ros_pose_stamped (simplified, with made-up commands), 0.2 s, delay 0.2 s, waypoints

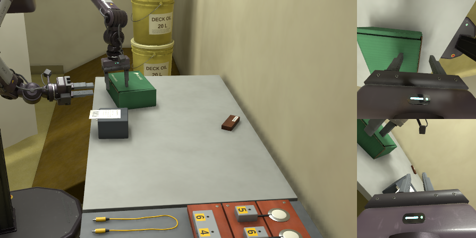R 285 -240 158, 100 -1 -3, 2 -47 88, 30. L 431 -66 94, 4 0 -100, -100 0 -4, 70. Base. Camera 17 -1797 776, 34 84 -43, 93 -36 3
right_pose: {position: {x: 0.2849, y: -0.2396, z: 0.1575}, orientation: {x: 0.617, y: 0.366, z: 0.596, w: 0.361}}
right_gripper: {position: 0.0300}
left_pose: {position: {x: 0.4306, y: -0.0657, z: 0.0937}, orientation: {x: -0.706, y: 0.708, z: -0.013, w: 0.016}}
left_gripper: {position: 0.0702}
base: {forward: 0.0000, left: 0.0000, turn_left: 0.000}

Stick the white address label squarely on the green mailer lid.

right_pose: {position: {x: 0.2504, y: -0.2559, z: 0.1566}, orientation: {x: 0.551, y: 0.448, z: 0.543, w: 0.448}}
left_pose: {position: {x: 0.4304, y: -0.0657, z: 0.1175}, orientation: {x: -0.707, y: 0.708, z: -0.010, w: 0.011}}
left_gripper: {position: 0.0704}
base: {forward: 0.0000, left: -0.0003, turn_left: 0.000}
